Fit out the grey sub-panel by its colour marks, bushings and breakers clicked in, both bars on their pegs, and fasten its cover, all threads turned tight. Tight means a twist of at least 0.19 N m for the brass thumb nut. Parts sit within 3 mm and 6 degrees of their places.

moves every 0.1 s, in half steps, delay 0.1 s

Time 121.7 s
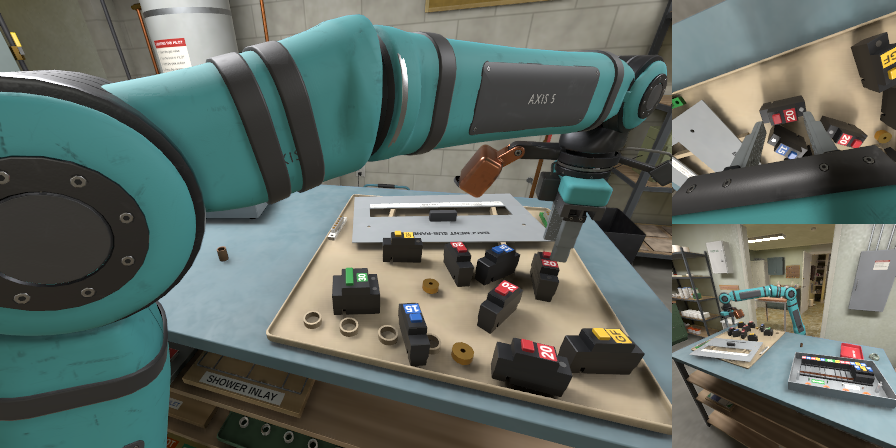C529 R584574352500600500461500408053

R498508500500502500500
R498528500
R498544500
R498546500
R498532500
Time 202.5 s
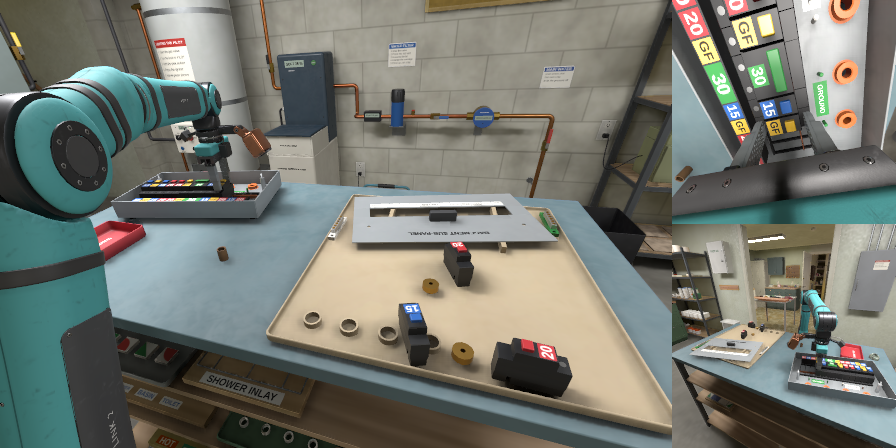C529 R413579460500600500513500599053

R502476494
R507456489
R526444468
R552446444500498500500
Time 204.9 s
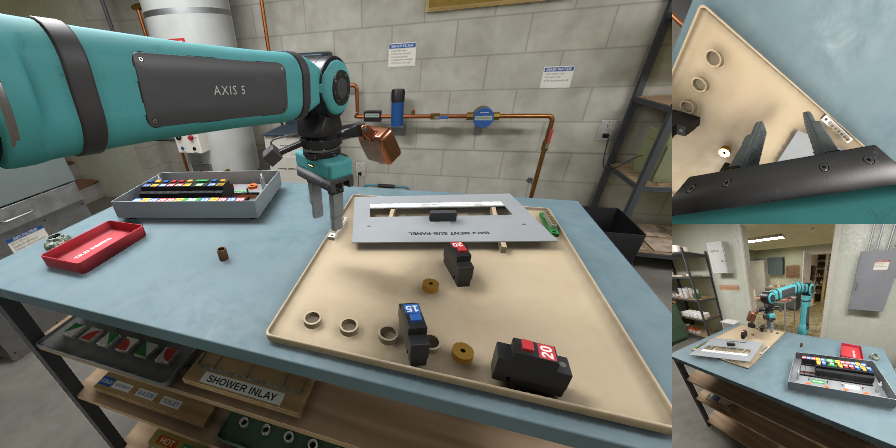C529 R493569374499600500440499580053

R592496396498462498500
R592496398498464498500
R592496398498468498500
R594498398500472498500
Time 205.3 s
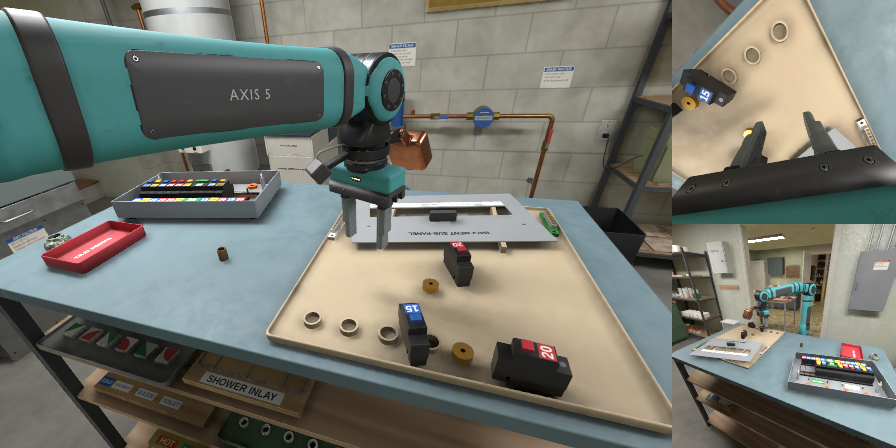C529 R510569356500600500423500564053

R594498398500474500500
R594498398500476500500
R594498398498478498500
R592498398498480498500
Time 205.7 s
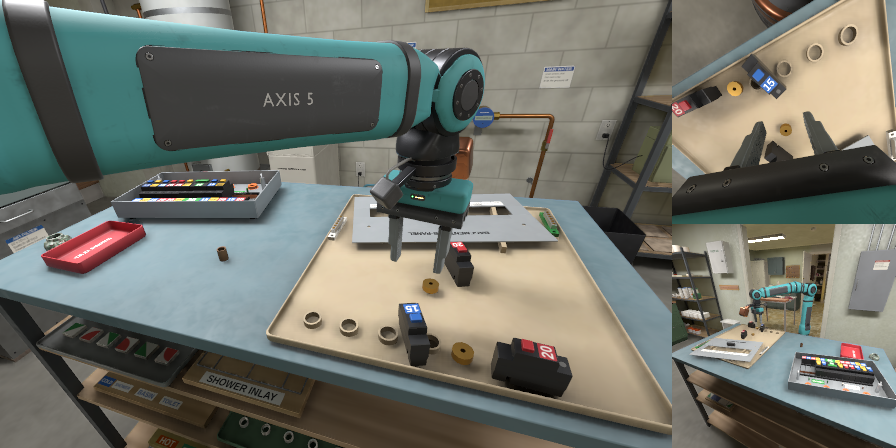C529 R527569338499600501414499550053

R592500398498484498500
R592502400500486498500
R589508405498490498500
R579514413498492498500
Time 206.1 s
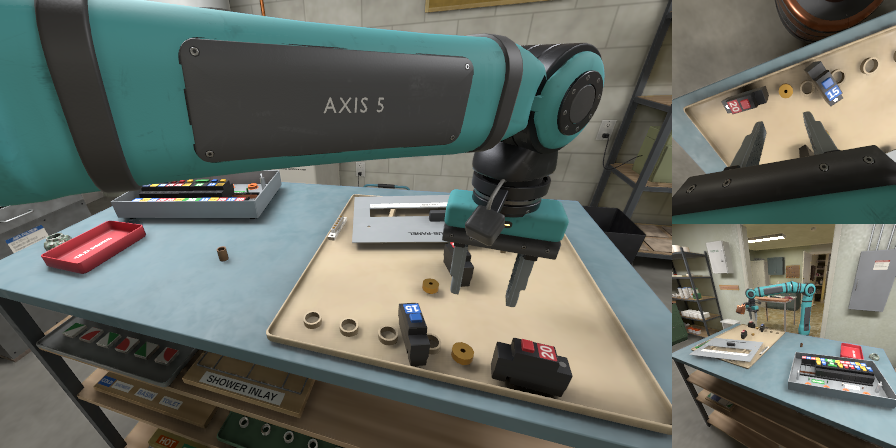C529 R543569321500600501409499541053

R557522437498494500500
R535524461
R515516485
hold
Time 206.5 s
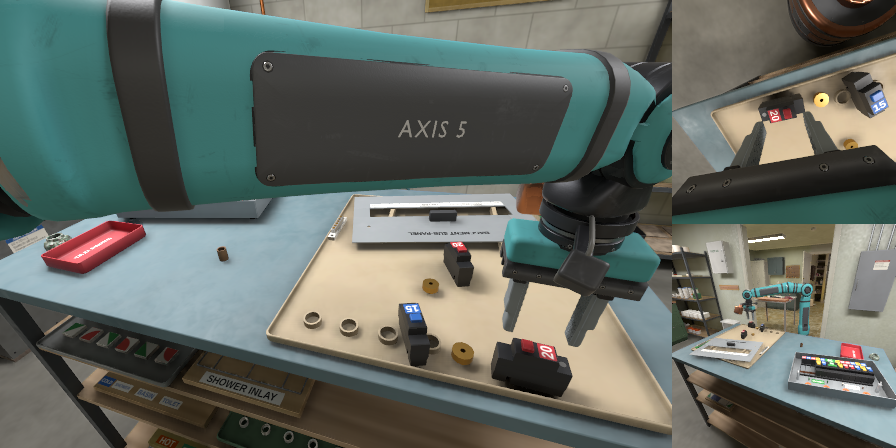C529 R553573310499600500408499538053

hold
R498498500
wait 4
R494498502
hold
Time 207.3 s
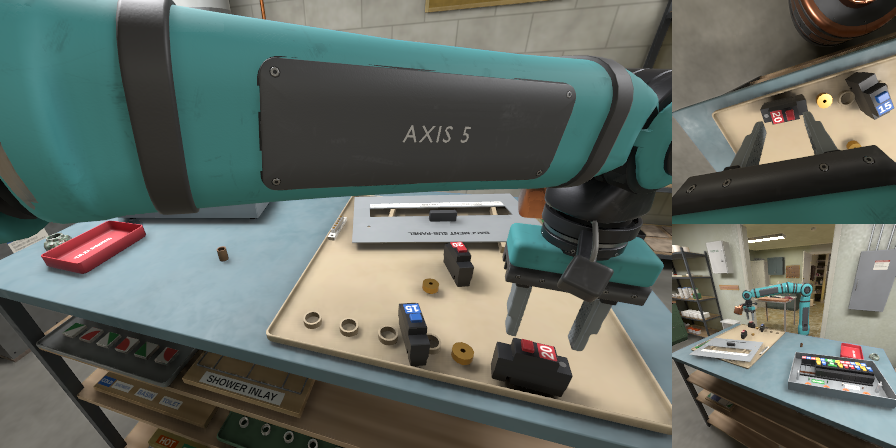C529 R554574310499600500408500538053

hold
hold
hold
R498518498500498500500
R498536498
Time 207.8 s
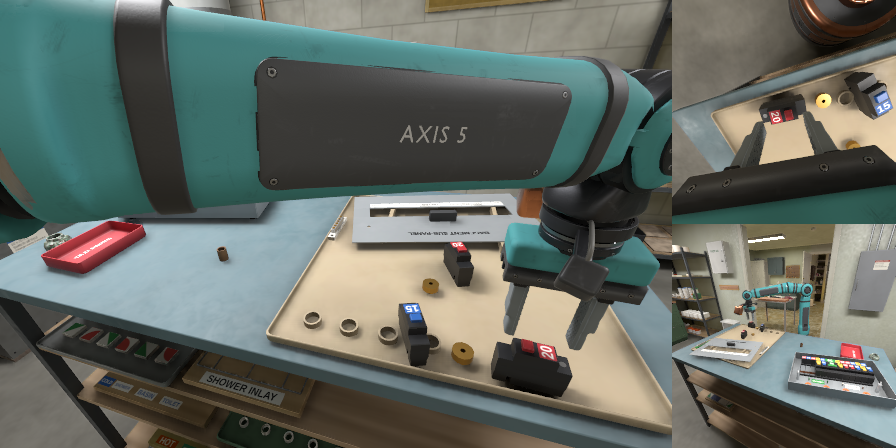C529 R553574310500600500408500538053

R498548498
R498540498
R496524498
hold
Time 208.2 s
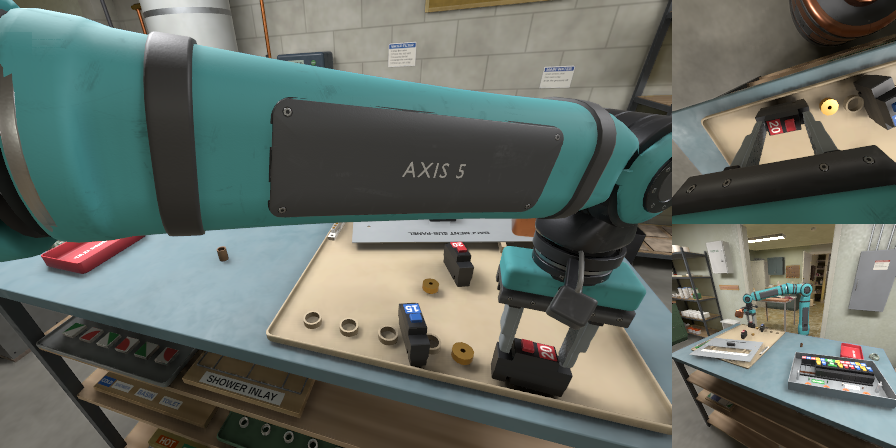C529 R553582310499600500407499537053

R498500500
R498498500500500498460
R498498500500500498460
R496498500500500500460
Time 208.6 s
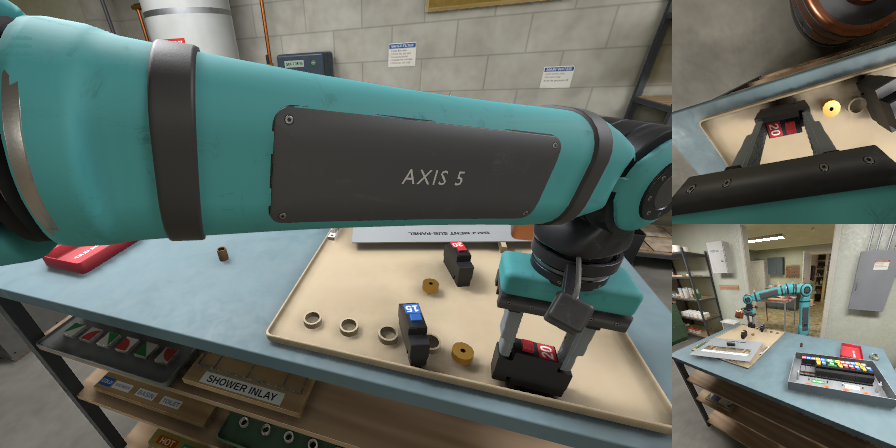C529 R553583310500600500407500537045

R498498500500500500490
R498498500500500500490
R498496500500500500490
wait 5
R498476500
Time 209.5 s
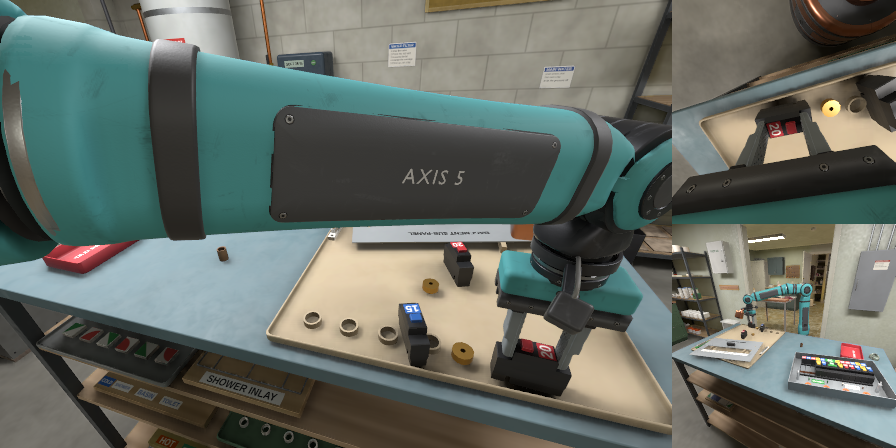C529 R553583310499600500407500537044

R498450500
R496412500
R492388505
R474388524
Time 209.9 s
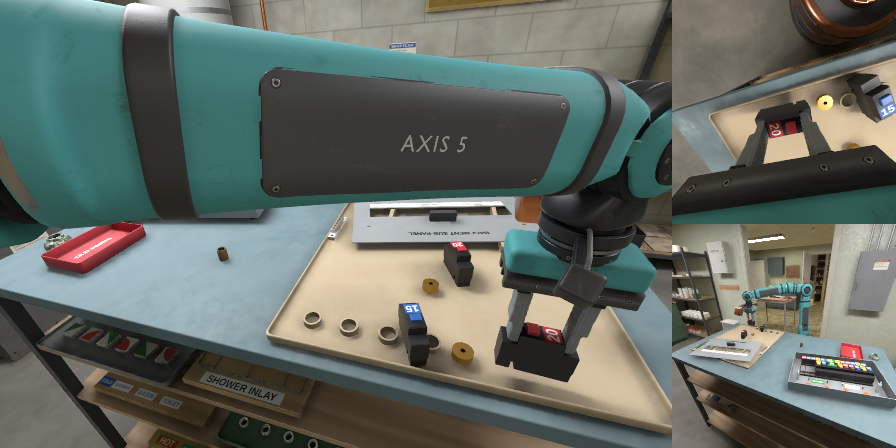C529 R553573310500600500407500537044

R454406550500502500500
R430438576500504500500
R417464591500508500500
R409484598502510500500
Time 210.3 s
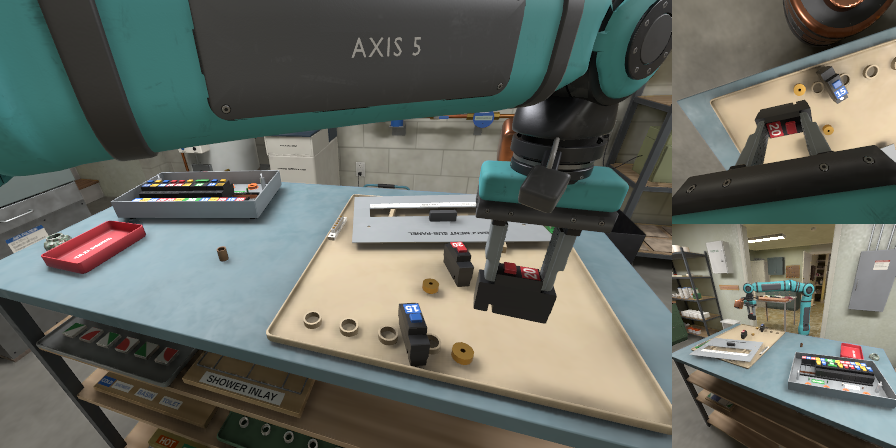C529 R545558319500600499408500539044

R408494600502512500500
R408496600502514500500
R408500602500518500500
R408500602502520500500
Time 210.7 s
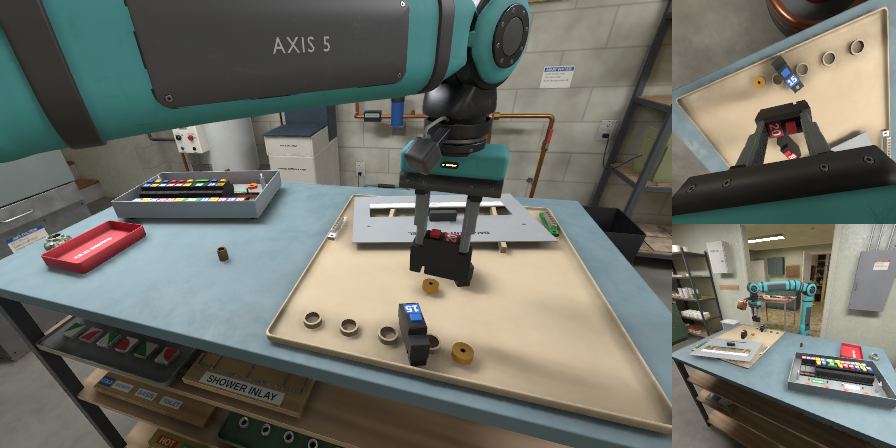C529 R529557337500600499411500546044

R408498602502522500500
R408498602502526500500
R408498602502528502500
R410500602502530502500
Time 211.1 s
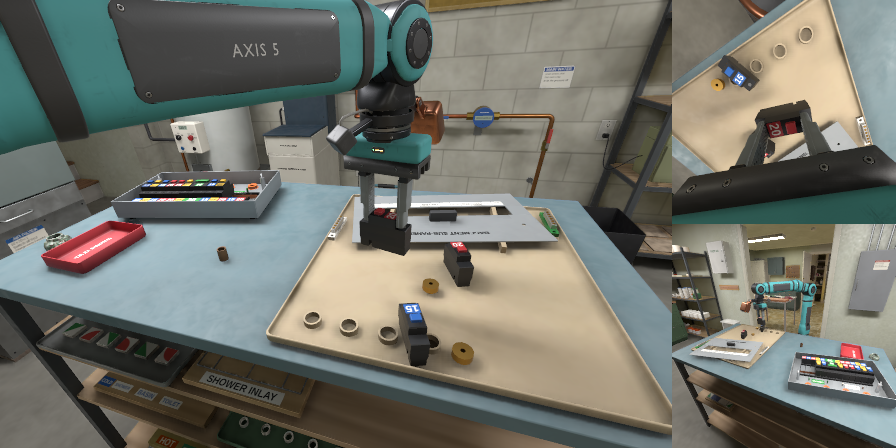C529 R513557355501600499419501558044

R410498602502532502500
R410498602500536500500
R408498602500538500500
R408500602500542500500
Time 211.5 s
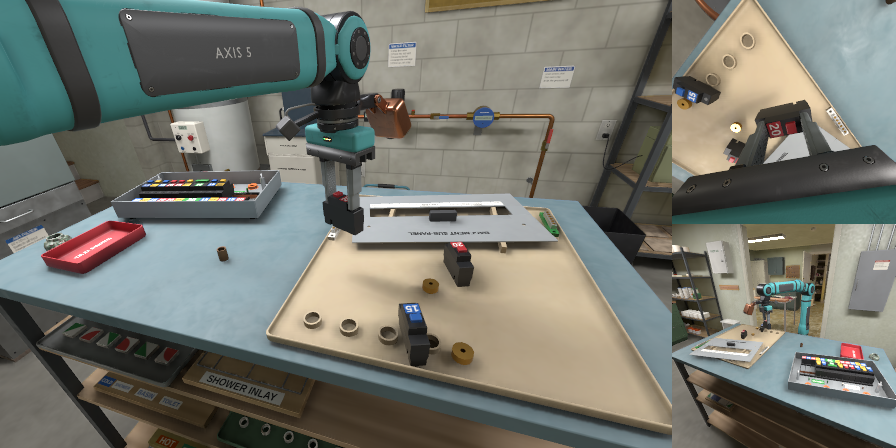C529 R497557373500600499432501573044

R408500602502542502500
R408500602502544502500
R408500600502544502500
R410500602500544500500
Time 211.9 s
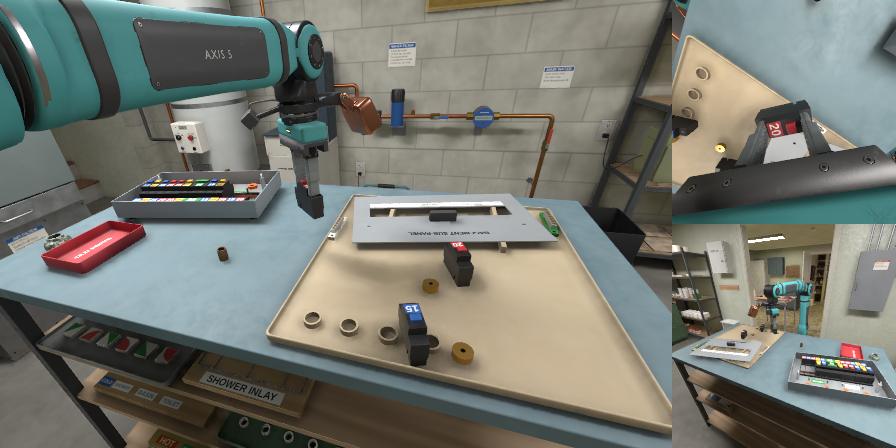C529 R480557391500600500453500588044

R410498602500540500500
R410500602500538500500
R410498600502536502500
R410498600502532502500
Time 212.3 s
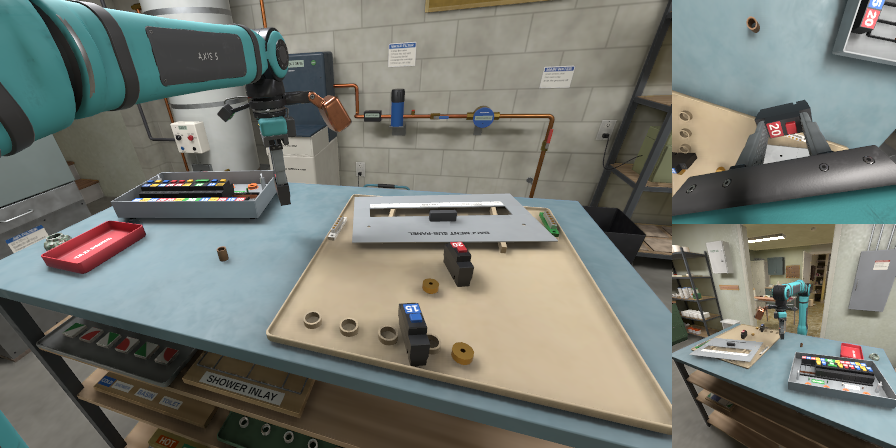C529 R464557409501600499477501597044

R410498602500530502500
R410500602500526502500
R410500602500526502500
R409500598502522500500
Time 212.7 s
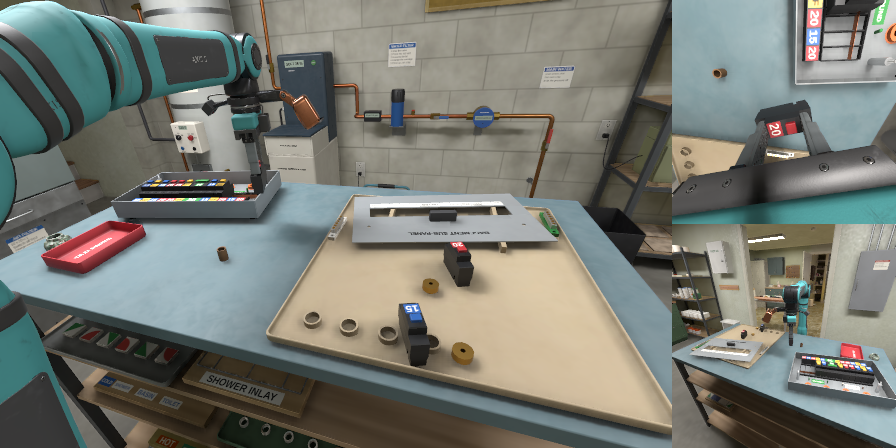C529 R448557427500600499495501600044

R411498597500520500500
R411500597500516500500
R414504599500514502500
R417512593502512502500
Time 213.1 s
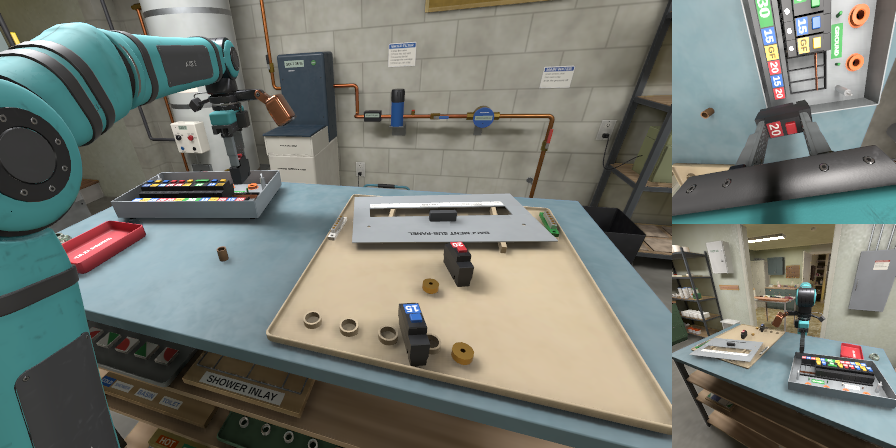C529 R432557445501600499507501600044

R426518580502508502500
R446524556502506502500
R468524531500504500500
R489516511
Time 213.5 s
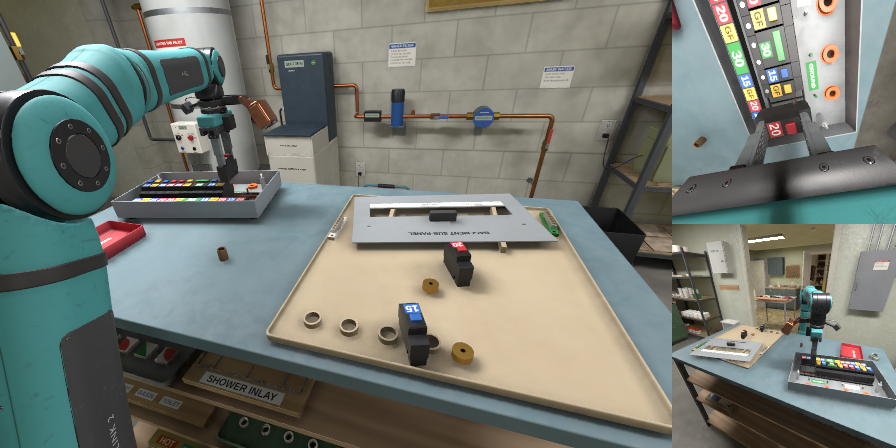C529 R419562459500600500512500599044

hold
R500498498
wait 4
R502496496
R504496494
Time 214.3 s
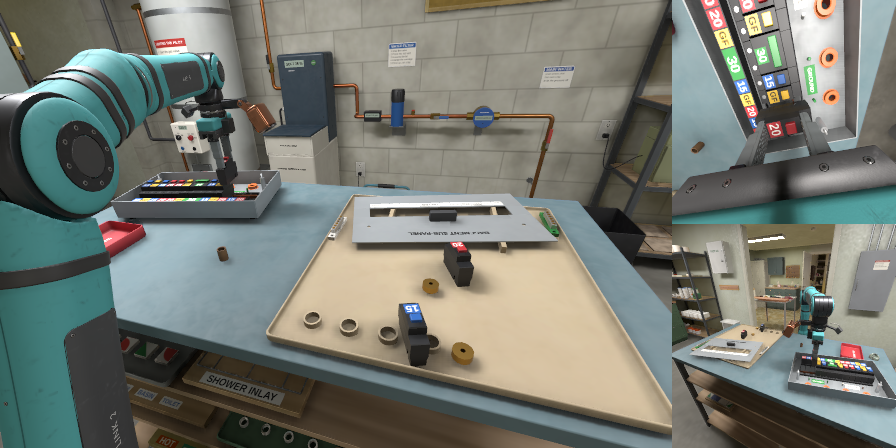C529 R419563460500600500513500599044

hold
hold
hold
R500508498
R500524498
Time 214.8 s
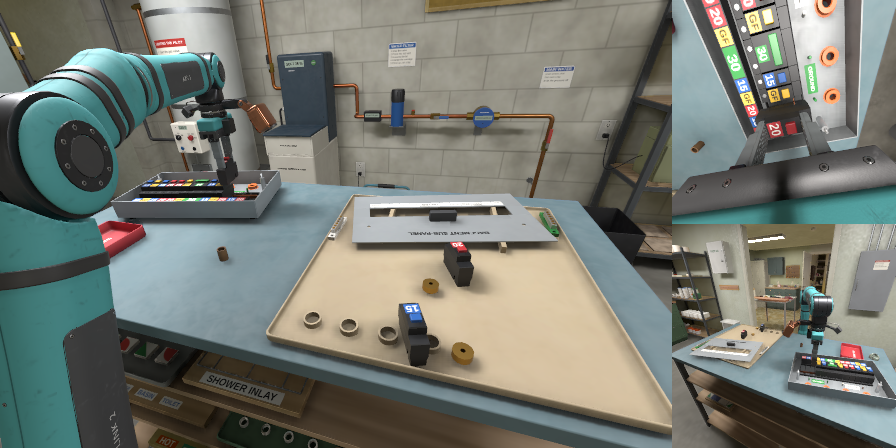C529 R419563459500600500513500599044

R500550498
R500564498
R500560496
R500546496
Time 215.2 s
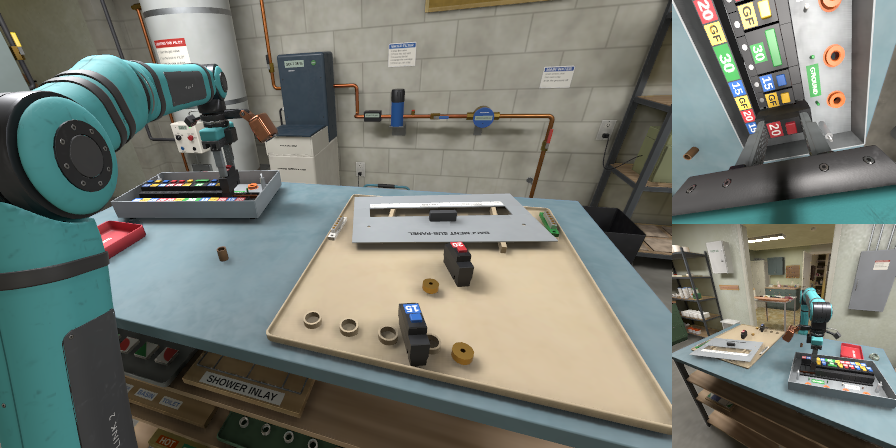C529 R419571460500600500513500599044

R500530496
R500526498
R500528498
R500534496
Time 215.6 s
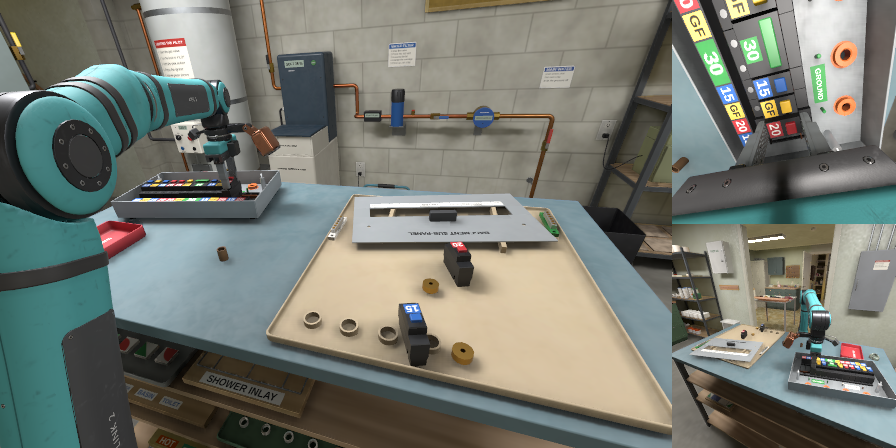C529 R419579460500600500513500599044

R500536498
R500544498
R500546498
R500544498
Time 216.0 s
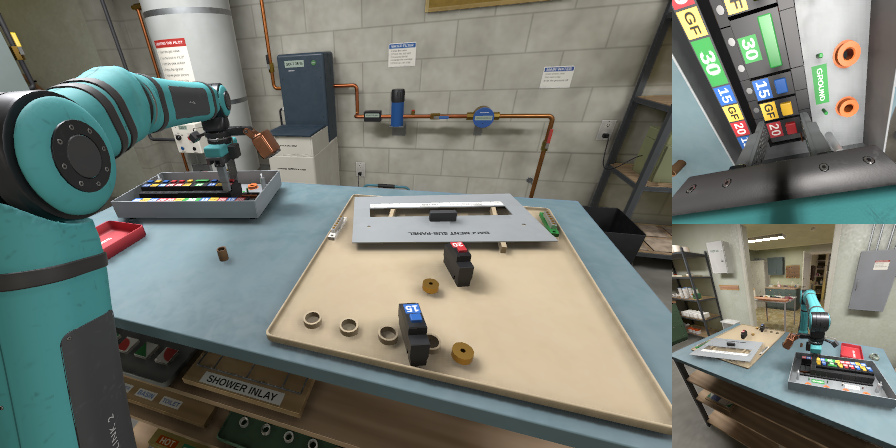C529 R419580459500600500513500599044

R500528498
R500512498
R500500498500500500500
R500492498
R500490498
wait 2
R500490498500500500510
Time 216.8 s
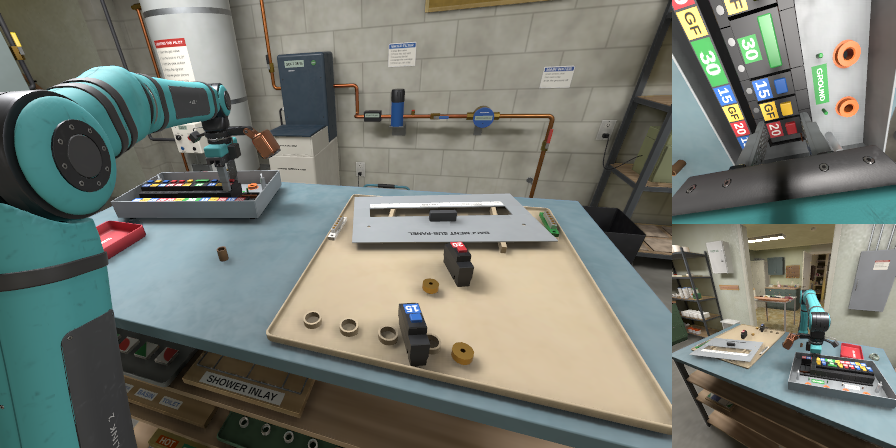C529 R419580459500600500513500599044

R500490498500500500509
hold
hold
R500494496
R502476496
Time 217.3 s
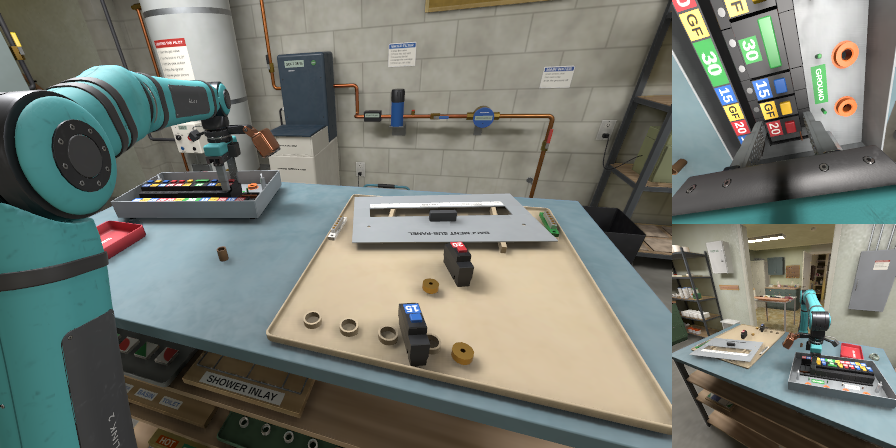C529 R419579460500600500513500599053

R505454490
R523442466
R545446438
R567462410
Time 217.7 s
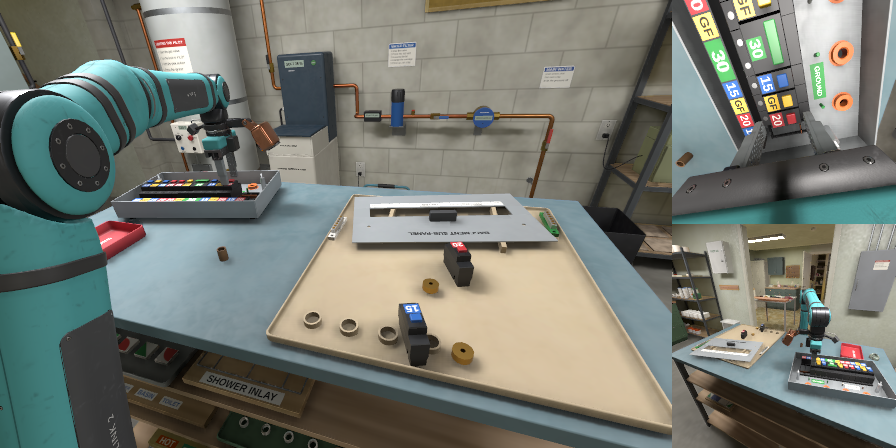C529 R420574458500600500513500599053

R578478397500498500500
R580490391
R581494389
R581496389500498500500
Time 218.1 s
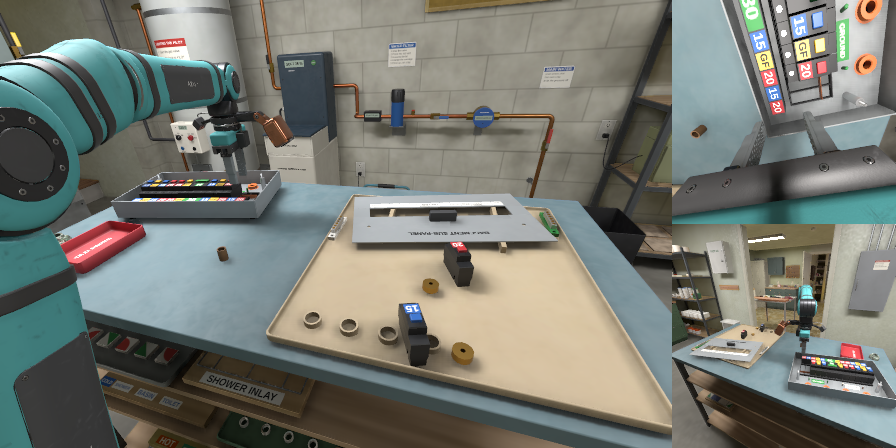C529 R433569442500600500512500599053

R581496389
R581498389500496500500
R583498389
R583498387500496498500
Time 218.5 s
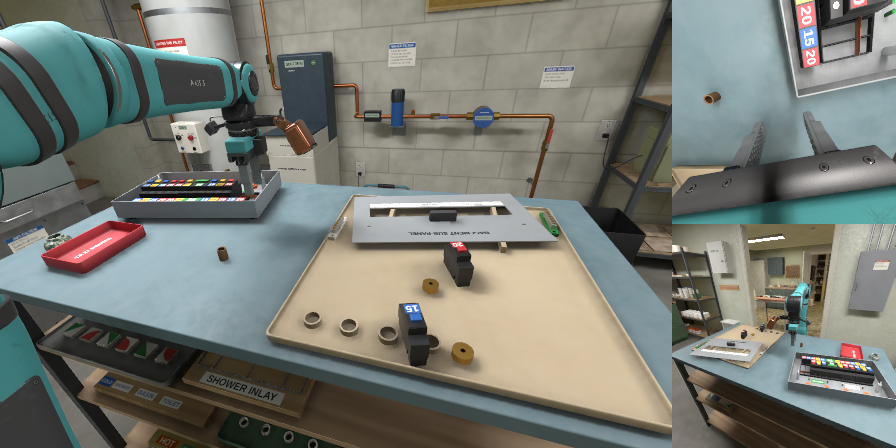C529 R447569422499600500511500599053

R583496389500496498500
R581496389500496498500
R581496389498496498500
R581498389498496498500
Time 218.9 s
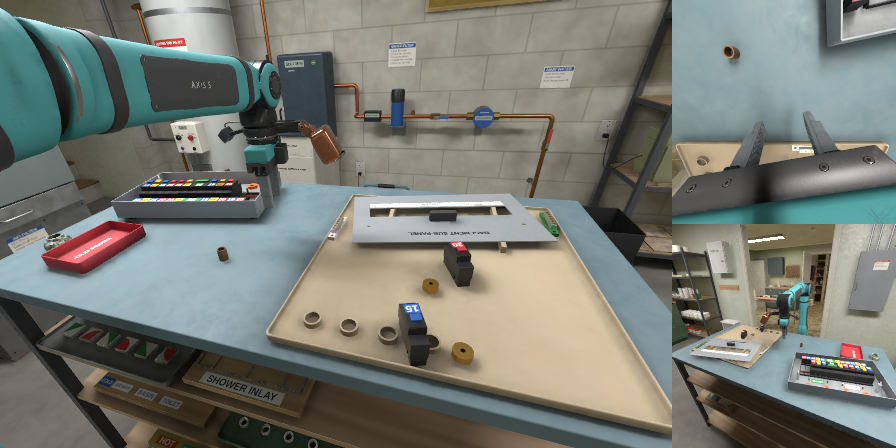C529 R462569403499600501508499600053

R583498389498494498500
R583496389500494498500
R583496389500494498500
R581496389
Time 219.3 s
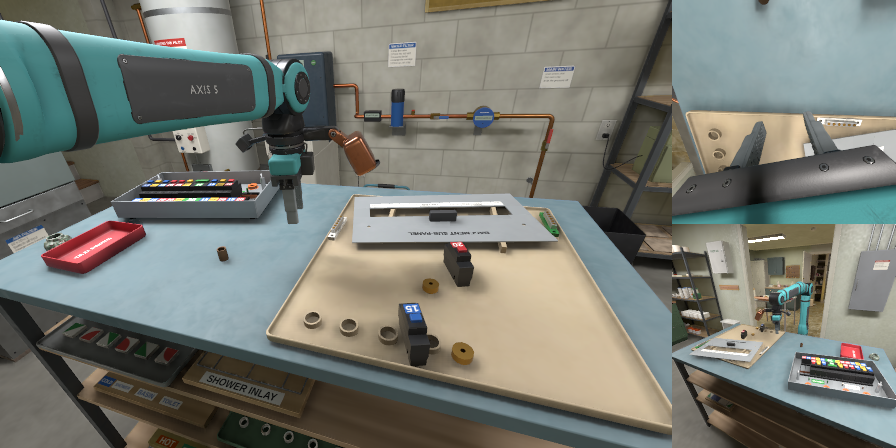C529 R477569383499600500505500600053

R581498389498496498500
R581498389498496498500
R581498389
R584496391500496498500
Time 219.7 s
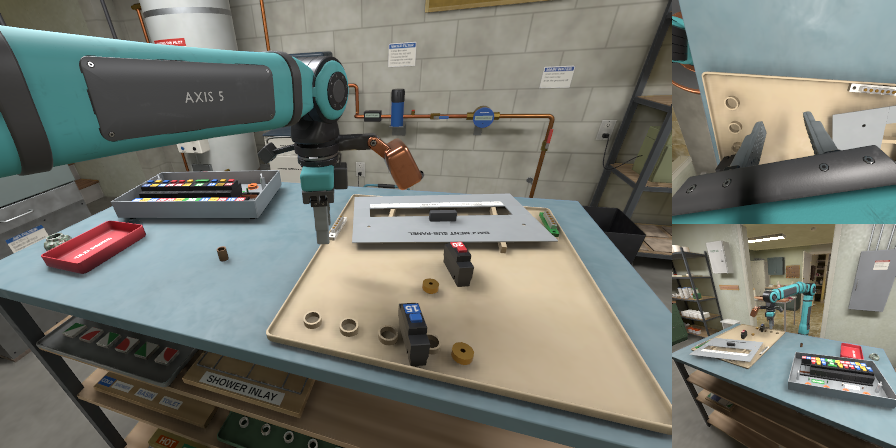C529 R492569364499600500502500600053

R583498389
R583500389
R582502391498498498500
R578508397
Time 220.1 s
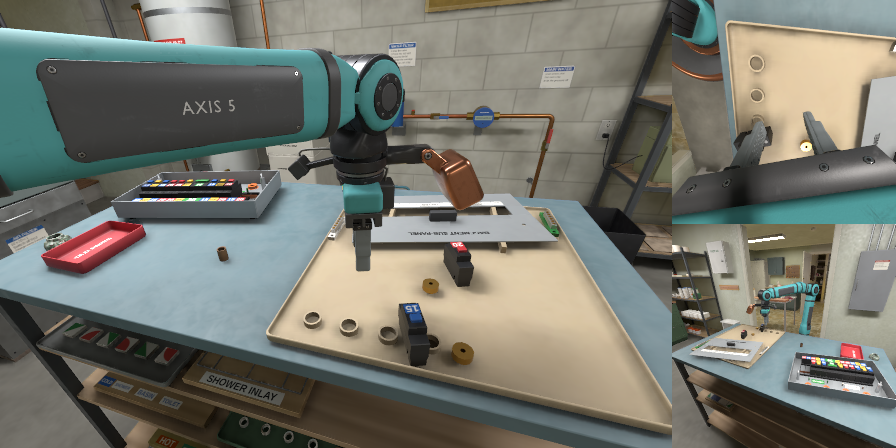C529 R507569345499600501501499600053

R569514408
R551520432
R531522457
R515516481
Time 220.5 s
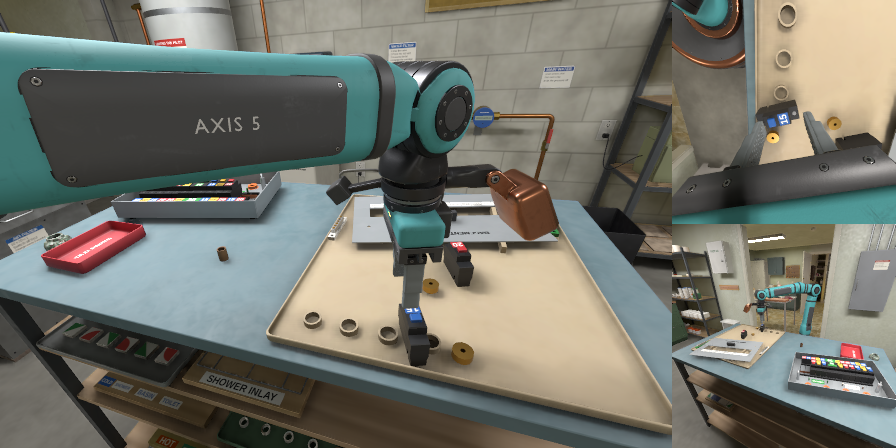C529 R519571328500600500500500600053

R506506494500498500500
hold
hold
hold
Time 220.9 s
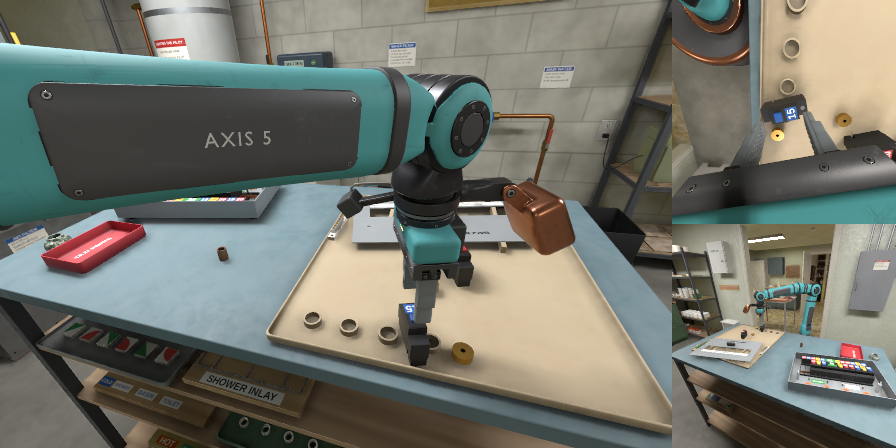C529 R521574326500600500499500600053

hold
hold
R498500500
R496500500
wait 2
R498498500
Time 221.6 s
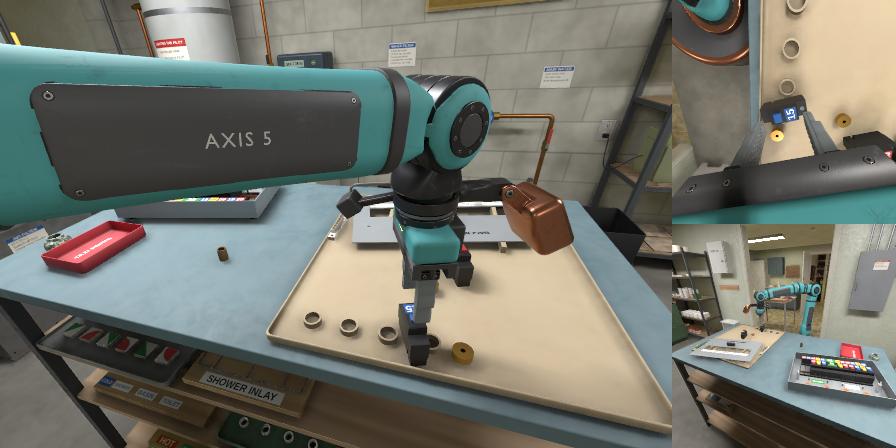C529 R521574326500600500499500600053

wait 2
R500518498
R500538496
R500548496
R500542498
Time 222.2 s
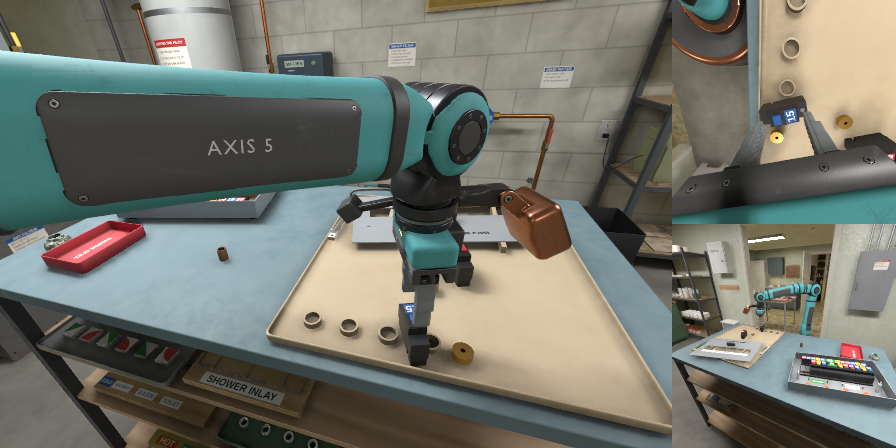C529 R521577326500600500499500600053

R498524498
hold
R498500498
R498498500500500498460
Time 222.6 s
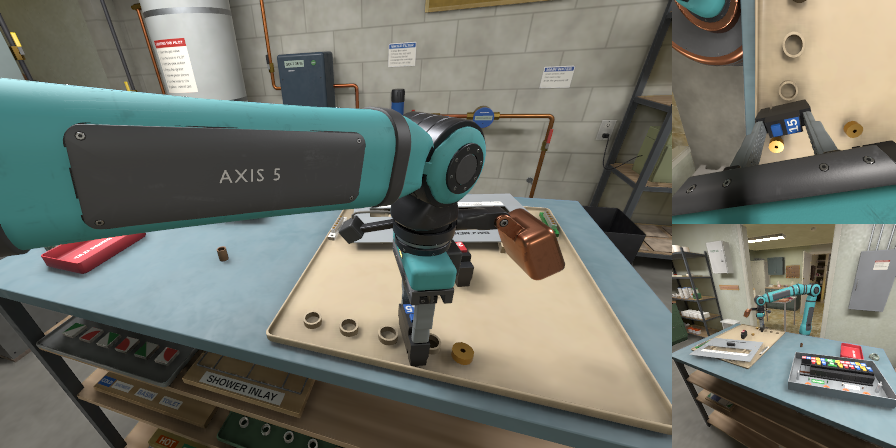C529 R521583326499600500499500600053

R500498500500500500460
R498498500500500500460
R498498498500500500490
R498498498500500500490
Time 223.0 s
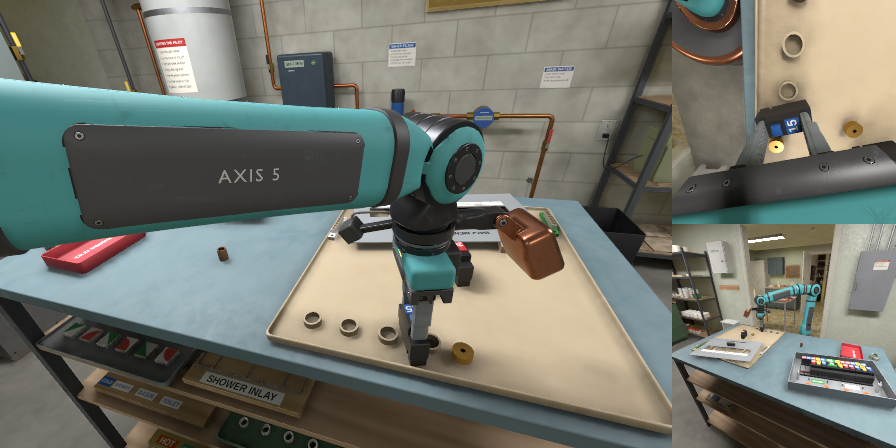C529 R521583326500600500499500600044

R498498498500500500490
hold
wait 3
R498474498
R498450500
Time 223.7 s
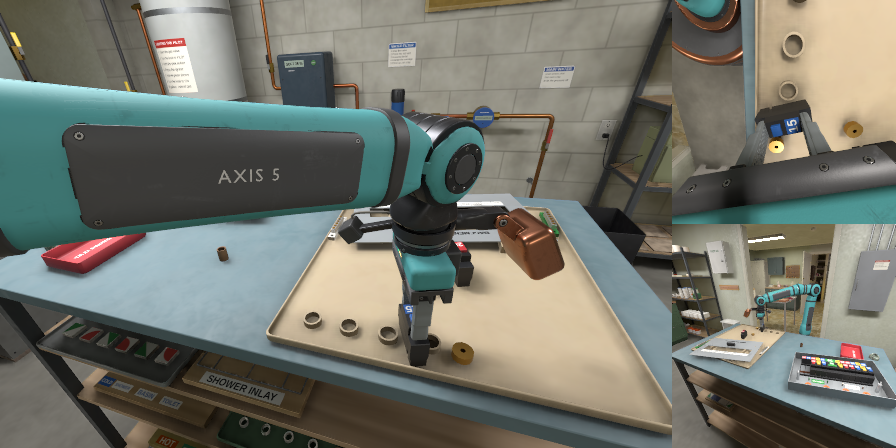C529 R521583326500600500499500600044

R498422502500498500500
R494410506500492500500
R485408517500480500500
R474416530500468500500
